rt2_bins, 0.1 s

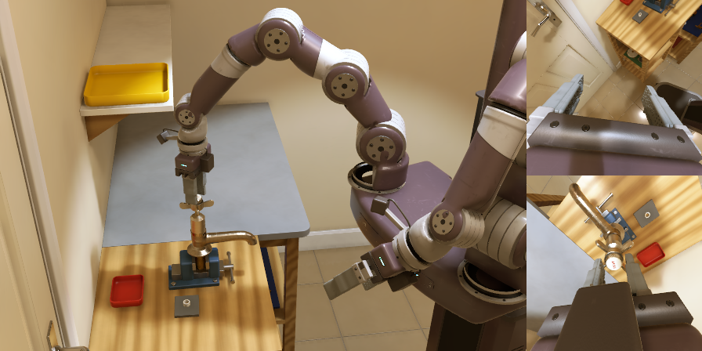R 411 -429 1039, 0 0 -100, 73 68 0, 36. L 321 118 1150, 46 -49 -74, -89 -29 -36, 94. Base. Camera 809 804 1871, -36 -77 -52, -91 42 0

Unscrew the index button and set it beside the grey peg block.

0 128 128 128 128 128 128 144 128 128 128 128 128 128 0 128 128 128
